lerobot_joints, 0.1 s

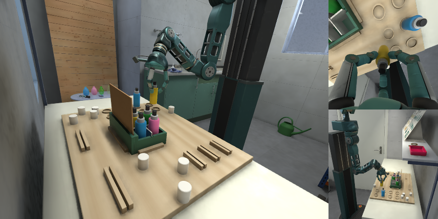R joints -1 -2 131 32 -97 141, 388 67 995, 6 3 -100, -60 -79 -6, 28, tips 0 -23 152, 19 11 152, -19 11 152. Torso joints 790. Base. Camera 536 728 1158, -27 -89 -35, -96 27 8
{"j1.pos": -1.2, "j2.pos": -1.5, "j3.pos": 130.8, "j4.pos": 31.6, "j5.pos": -96.5, "j6.pos": 140.8, "grip.pos": 19, "thumb_x.pos": 0.0, "thumb_y.pos": -22.5, "thumb_z.pos": 151.7, "index_x.pos": 18.7, "index_y.pos": 10.8, "index_z.pos": 151.5, "middle_x.pos": -19.2, "middle_y.pos": 11.1, "middle_z.pos": 152.0, "t1.pos": 790.3, "forward.pos": 0.0, "left.pos": 0.0, "turn_left.pos": 0.0}

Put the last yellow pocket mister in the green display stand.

{"j1.pos": -10.7, "j2.pos": 4.1, "j3.pos": 126.7, "j4.pos": 26.4, "j5.pos": -94.4, "j6.pos": 148.2, "grip.pos": 9, "thumb_x.pos": 0.0, "thumb_y.pos": -7.6, "thumb_z.pos": 145.2, "index_x.pos": 0.3, "index_y.pos": 0.3, "index_z.pos": 141.6, "middle_x.pos": 0.8, "middle_y.pos": -0.4, "middle_z.pos": 141.0, "t1.pos": 790.3, "forward.pos": 0.0, "left.pos": 0.0, "turn_left.pos": 0.0}
